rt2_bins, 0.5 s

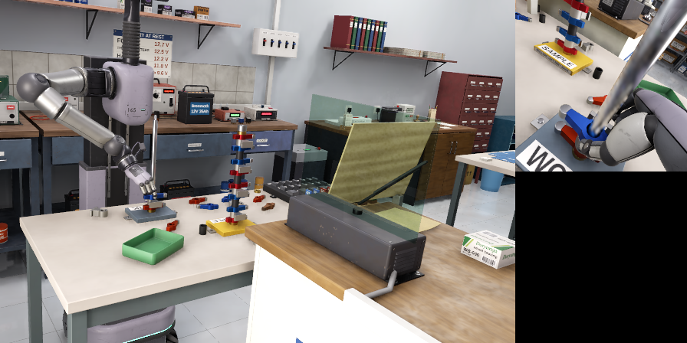R 411 -59 75, -3 43 -90, 100 9 1, 14, tips 14 20 104, 13 56 105, 6 37 53, -8 36 47. Base. Camera 1786 -694 586, -76 59 -26, 59 80 10

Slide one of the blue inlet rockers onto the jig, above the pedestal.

0 129 127 140 128 128 129 184 127 114 130 127 143 131 128 128 128 128 128 128 128 128 128
